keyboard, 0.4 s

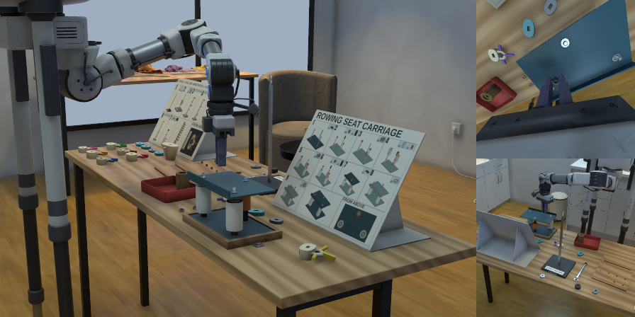R -44 369 1574, 0 100 1, 23 1 -97, 12. Base. Camera 539, 0 23 97, 100 0 0

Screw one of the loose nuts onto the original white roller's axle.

> d24 f1 s87 q12 x6
